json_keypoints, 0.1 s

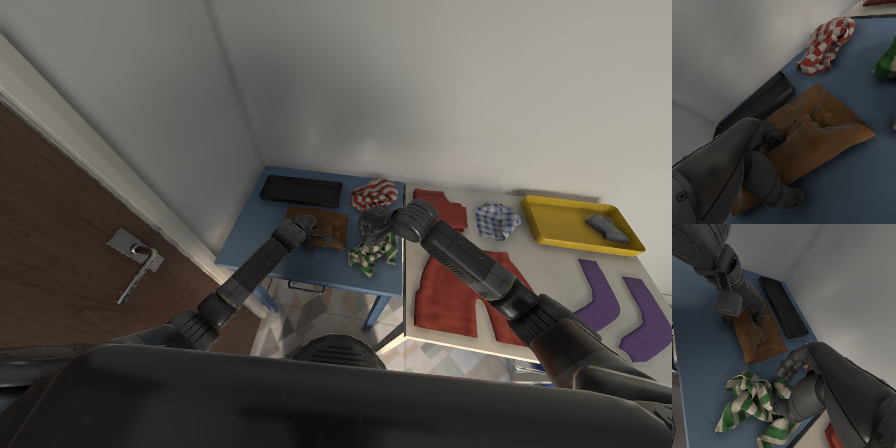R 429 -64 903, 0 0 -100, 82 57 0, 29, tips 15 25 124, 23 69 125, 6 69 125, -10 40 66, -21 39 60. L 480 135 789, 7 0 -100, -100 6 -7, 74, tips 15 -2 124, 21 -92 126, 4 -92 125, -12 -92 122, -28 -94 108. Base. Head 5 55. Camera 63 6 1477, 57 5 -82, 9 -100 0
{"right": {"points": [428.5, -63.6, 1022.8, 408.6, -77.9, 902.9, 448.5, -50.1, 902.8], "thumb": [15.0, 25.0, 124.3], "index": [23.4, 68.6, 125.3], "middle": [6.4, 68.6, 125.0], "ring": [-10.2, 40.2, 66.3], "little": [-21.3, 39.3, 59.9]}, "left": {"points": [471.3, 135.9, 909.0, 432.9, 138.0, 786.0, 526.8, 132.7, 792.7], "thumb": [15.0, -2.2, 124.2], "index": [20.8, -91.6, 125.7], "middle": [4.1, -91.5, 125.3], "ring": [-12.2, -92.1, 121.8], "little": [-27.8, -93.8, 107.6]}, "base": [0.0, 0.0, 0.000], "head": [0.087, 0.958]}

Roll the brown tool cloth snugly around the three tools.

{"right": {"points": [428.4, -63.6, 1022.9, 408.5, -78.0, 902.9, 448.4, -50.1, 902.8], "thumb": [14.9, 24.7, 124.2], "index": [23.5, 68.4, 125.5], "middle": [5.9, 69.2, 125.1], "ring": [-10.3, 40.4, 65.5], "little": [-20.9, 39.3, 60.0]}, "left": {"points": [471.4, 136.0, 909.1, 438.1, 137.8, 786.4, 521.8, 133.1, 792.4], "thumb": [15.0, -8.5, 124.2], "index": [20.8, -87.6, 125.7], "middle": [4.1, -86.3, 125.3], "ring": [-12.1, -87.9, 121.8], "little": [-27.8, -90.5, 109.0]}, "base": [0.1, 0.0, 0.000]}
